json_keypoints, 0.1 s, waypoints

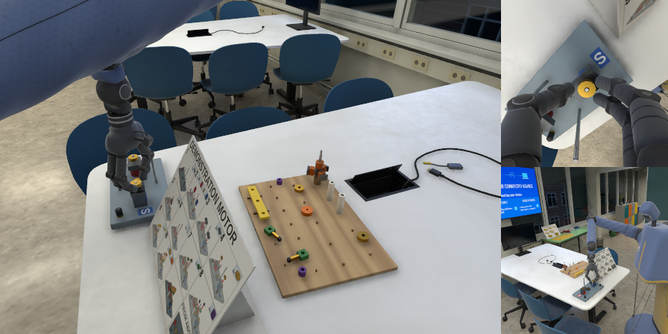R 611 -43 99, 0 0 -100, -100 -5 0, 30, tips 0 -27 176, 15 26 177, -15 26 178. Base. Camera 123 -710 650, 71 43 -56, 51 -86 -1
{"arm": {"points": [610.5, -43.3, 219.1, 635.9, -41.7, 99.1, 585.5, -44.3, 99.0], "thumb": [0.0, -27.0, 176.4], "index": [15.2, 25.9, 177.4], "middle": [-15.2, 25.8, 177.8]}, "base": [0.0, 0.0, 0.000]}

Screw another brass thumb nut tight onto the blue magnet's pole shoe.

{"arm": {"points": [609.5, -43.7, 219.3, 630.7, -28.1, 99.6, 590.3, -57.6, 99.0], "thumb": [0.0, -27.1, 176.3], "index": [15.2, 26.0, 177.3], "middle": [-15.2, 25.4, 177.7]}, "base": [0.3, 0.0, 0.001]}
